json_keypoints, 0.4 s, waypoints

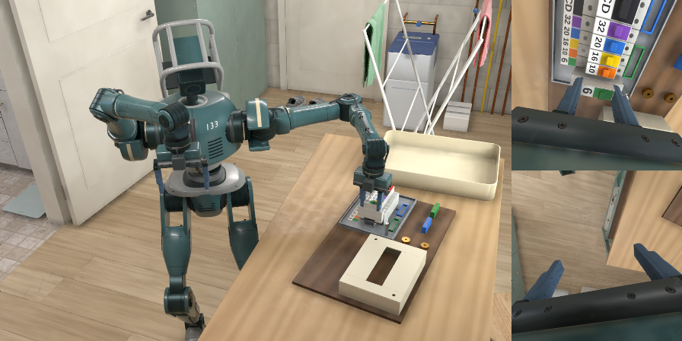R 485 -12 347, 0 0 -100, 0 100 0, 110. L 306 551 101, 1 0 -100, 57 82 0, 44. Base. Camera 1746 150 1173, -85 2 -53, 6 100 -5
{"right": {"points": [484.9, -11.6, 467.2, 484.9, -76.6, 347.2, 485.0, 53.4, 347.2]}, "left": {"points": [305.4, 550.8, 221.2, 324.4, 577.0, 101.3, 287.8, 524.5, 101.1]}, "base": [0.0, 0.0, 0.000]}

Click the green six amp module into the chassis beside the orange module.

{"right": {"points": [484.9, -11.7, 467.2, 484.9, -76.7, 347.2, 485.0, 53.3, 347.1]}, "left": {"points": [304.6, 553.1, 217.7, 318.2, 575.4, 97.6, 287.9, 531.9, 97.8]}, "base": [0.0, -0.1, 0.000]}
